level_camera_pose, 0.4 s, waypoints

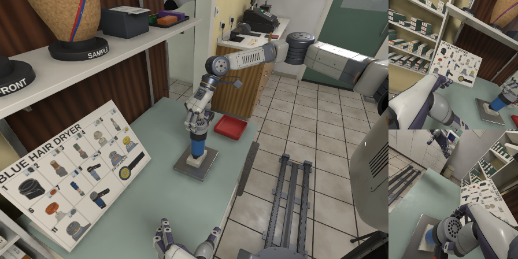R 33 480 602, 0 100 1, -65 1 -76, 57, tips 16 10 125, 24 82 125, 6 83 125, -10 43 57, -22 42 51. L 5 455 202, 10 50 86, 99 0 -11, 96, tips 15 12 123, 21 -106 124, 4 -106 125, -13 -107 122, -28 -104 102. Base. Camera 688, 2 64 77, 100 -3 0
R508620400500600501435501424057t500500500i500500500m500500500r500500500l500500500 L501614301510550586599500489096t500500500i500500500m500500500r500500500l500500500 B500500500

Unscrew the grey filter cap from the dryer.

R508620400500600501516501401042t500524497i499488499m501487498r500500499l500500499 L501614300 B500499500
